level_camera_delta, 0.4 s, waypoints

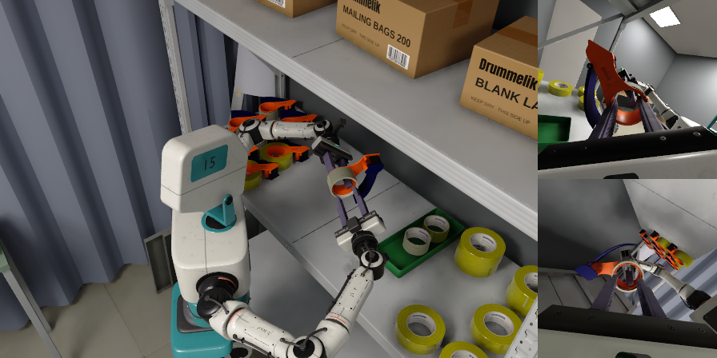R 201 1020 1075, -12 0 99, -81 57 -10, 46. L 191 1021 1146, 12 1 -99, -81 -58 -10, 44. Base. Camera 1301, -2 66 75, 100 3 0

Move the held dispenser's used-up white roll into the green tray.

R494499540 L500499500500500500514 B500500500
